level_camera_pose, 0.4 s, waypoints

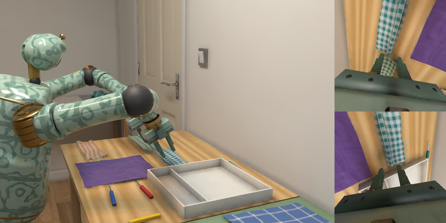R -2 438 1299, 40 90 18, 83 -44 35, 35. L -82 439 1495, 40 90 17, -83 44 -36, 35. Base. Camera 521, 0 21 98, 100 1 0
R500609575540590518583456535035 L479610624540590517417544464035 B500500500

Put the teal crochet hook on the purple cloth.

R499604575518598508590480539035 L479604624518598508410520461035
